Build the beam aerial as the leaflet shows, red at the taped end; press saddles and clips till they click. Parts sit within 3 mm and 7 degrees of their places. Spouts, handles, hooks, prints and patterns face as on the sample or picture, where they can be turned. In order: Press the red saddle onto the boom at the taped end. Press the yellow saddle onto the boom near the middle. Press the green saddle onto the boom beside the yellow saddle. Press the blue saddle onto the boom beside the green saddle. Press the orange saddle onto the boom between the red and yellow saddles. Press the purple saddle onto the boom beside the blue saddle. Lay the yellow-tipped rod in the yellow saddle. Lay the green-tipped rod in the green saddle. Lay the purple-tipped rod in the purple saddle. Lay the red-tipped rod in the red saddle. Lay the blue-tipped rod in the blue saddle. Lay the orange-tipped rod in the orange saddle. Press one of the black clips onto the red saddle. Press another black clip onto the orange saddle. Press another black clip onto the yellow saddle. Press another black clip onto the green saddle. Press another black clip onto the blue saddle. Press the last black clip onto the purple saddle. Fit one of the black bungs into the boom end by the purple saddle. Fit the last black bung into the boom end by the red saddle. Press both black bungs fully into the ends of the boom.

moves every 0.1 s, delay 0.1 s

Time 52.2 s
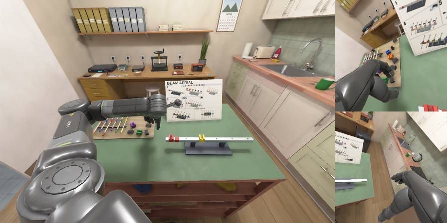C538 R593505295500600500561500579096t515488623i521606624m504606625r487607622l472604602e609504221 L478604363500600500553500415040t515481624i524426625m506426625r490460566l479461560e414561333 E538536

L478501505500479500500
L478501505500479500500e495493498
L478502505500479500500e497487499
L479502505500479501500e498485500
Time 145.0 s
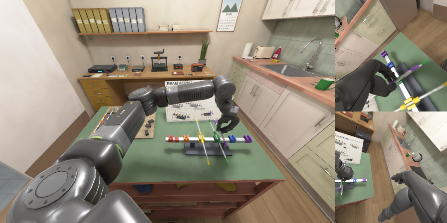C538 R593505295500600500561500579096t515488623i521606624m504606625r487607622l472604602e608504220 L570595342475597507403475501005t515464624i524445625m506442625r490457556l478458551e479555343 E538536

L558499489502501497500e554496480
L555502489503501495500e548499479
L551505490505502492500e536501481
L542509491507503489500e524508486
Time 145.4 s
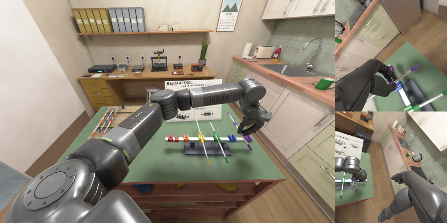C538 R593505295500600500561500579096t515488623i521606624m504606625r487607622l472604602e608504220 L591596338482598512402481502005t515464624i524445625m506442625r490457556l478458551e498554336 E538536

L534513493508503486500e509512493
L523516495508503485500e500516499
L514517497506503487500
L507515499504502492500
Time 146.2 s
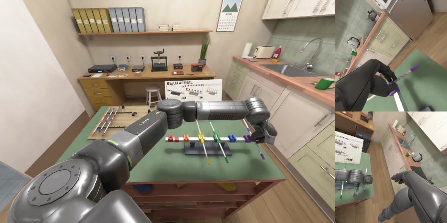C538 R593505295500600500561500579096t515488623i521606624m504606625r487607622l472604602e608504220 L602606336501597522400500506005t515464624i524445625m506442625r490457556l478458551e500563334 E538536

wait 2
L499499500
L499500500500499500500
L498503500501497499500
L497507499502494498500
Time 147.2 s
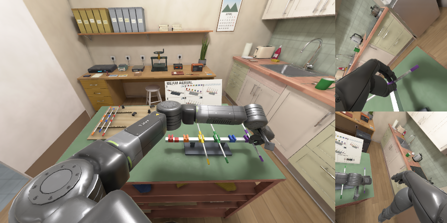C538 R593505295500600500561500579096t515488623i521606624m504606625r487607622l472604602e608504220 L602611336501597525400501499005t514464624i523445625m506442625r490457556l478458551e499565334 E538536

L499501501498499500500
L499500502496500500500
L499498504493500500500
L498498504489500500500
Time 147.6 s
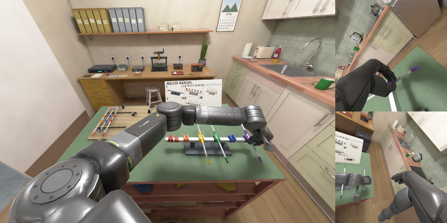C537 R593505295500600500561500579096t515488623i521606624m504606625r487607622l472604602e608504220 L602611337501598520400501498005t514464624i523445625m506443625r490457556l478458551e500566334 E538536

L498499504487500500500
L498499504488500500500
L499499502493500500500
hold
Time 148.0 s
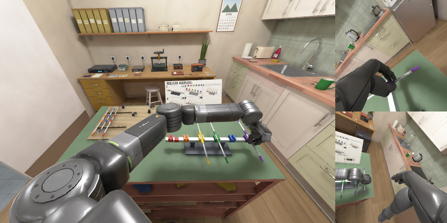C538 R593505295500600500561500579096t515488623i521606624m504606625r487607622l472604602e608504220 L602611337501600506400501498005t514464624i523445625m506443625r490457556l478458551e500567334 E538536

L498500501
hold
hold
L499495501
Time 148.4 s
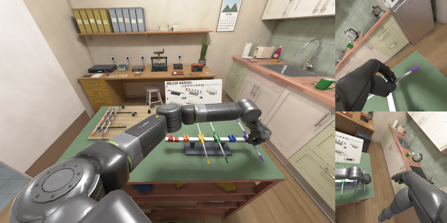C537 R593505295500600500561500579096t515488623i521606624m504606625r487607622l472604602e608504221 L602611337501600505400501498005t514464624i523445625m506443625r490457556l478458551e499567334 E538536

L498490501
L499488501
L499489501
L499492499
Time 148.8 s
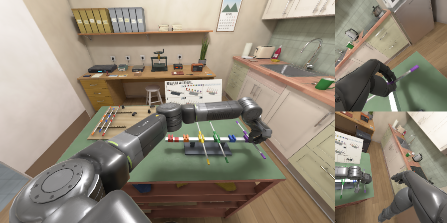C538 R593505295500600500561500579096t515488623i521606624m504606625r487607622l472604602e608504220 L602608338501600505400501498005t514464624i523445625m506443625r490457556l478458551e500566334 E538536

hold
hold
hold
hold
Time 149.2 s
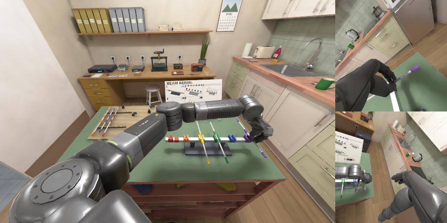C538 R593505295500600500561500579096t515488623i521606624m504606625r487607622l472604602e608504220 L602607337501600505400501498005t514464624i523445625m506443625r490457556l478458551e500565334 E538536

hold
L498499500
L497499500
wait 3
L498499499502500500500
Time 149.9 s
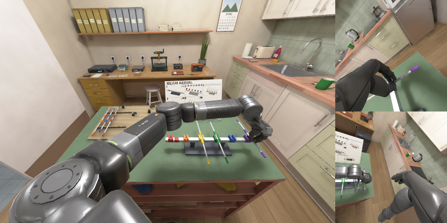C538 R593505295500600500561500579096t515488623i521606624m504606625r487607622l472604602e608504220 L602607337501600505400501498005t514464624i523445625m506443625r490457556l478458551e499565334 E538536

L499498498505500500500
L499497496508500500500
L500496495510500500500e500491501
L499497496510500500500
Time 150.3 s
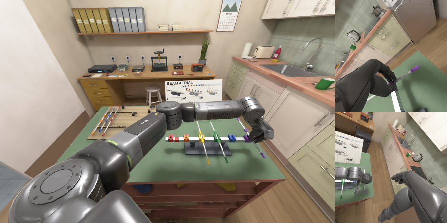C538 R593505295500600500561500579096t515488623i521606624m504606625r487607622l472604602e608504220 L602606337501599517400501498005t514464624i523445625m506443625r490457556l478458551e499564334 E538536

L499497497509500499500
L499498498506500499500
L499498498504500500500
hold
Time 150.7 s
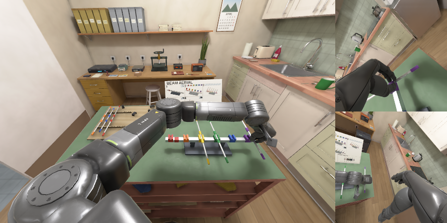C538 R593505295500600500561500579096t515488623i521606624m504606625r487607622l472604602e608504220 L602606336501597524400502498005t514464624i523445625m506443625r490457556l478458551e499562335 E538536

hold
L499499500
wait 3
L499505500501500499500
L499511500
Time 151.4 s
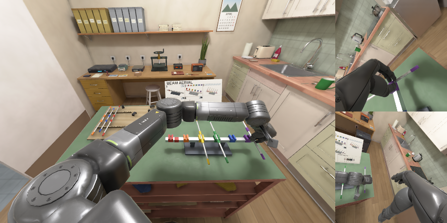C538 R593505295500600500561500579096t515488623i521606624m504606625r487607622l472604602e608504220 L602606336501597525400502498005t514464624i523445625m506443625r490457556l478458551e499562335 E538536

L499513500
L499510500
L499506499
L499503500
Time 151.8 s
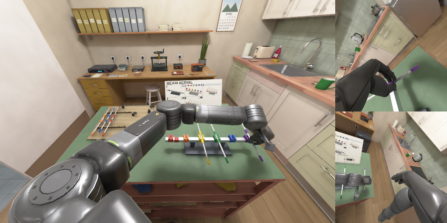C538 R593505295500600500561500579096t515488623i521606624m504606625r487607622l472604602e608504220 L602611336501597525400502498005t514464624i523445625m506443625r490457556l478458551e499565334 E538536

L499500501499500500500
L499499502496500500500
L499498503492500500500
L498498504489499500500
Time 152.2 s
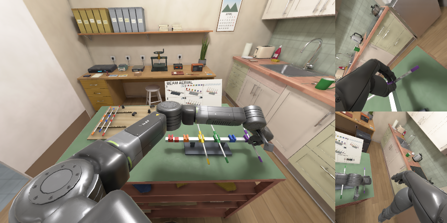C538 R593505295500600500561500579096t515488623i521606624m504606625r487607622l472604602e608504220 L602611337501598520400502498005t514464624i523445625m506443625r490457556l478458551e499565334 E538536

L498498504488500500500
L498499504489500500500
L499500503492500500500
hold
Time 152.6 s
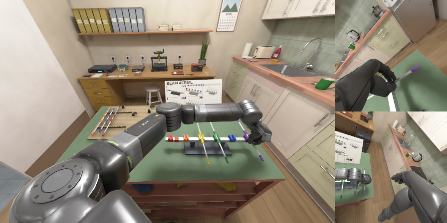C538 R593505295500600500561500579096t515488623i521606624m504606625r487607622l472604602e608504221 L602611337502600506400502498005t514464624i523445625m506443625r490457556l478458551e499567334 E538536

L498500501
hold
hold
L498495501
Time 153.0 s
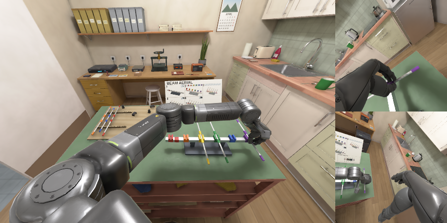C538 R593505295500600500561500579096t515488623i521606624m504606625r487607622l472604602e608504221 L602611337502600505400502498005t514464624i523445625m506443625r490457556l478458551e499567334 E538536

L498490500
L499488500
L499489499
L499493499
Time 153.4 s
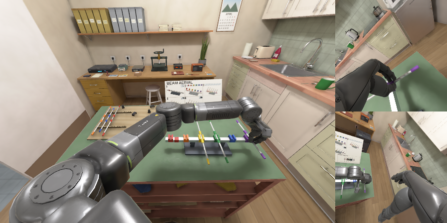C538 R593505295500600500561500579096t515488623i521606624m504606625r487607622l472604602e608504220 L602607337501600505400501497005t514464624i523445625m506443625r490457556l478458551e499565334 E538536

hold
L499498499
L499498499
hold
hold
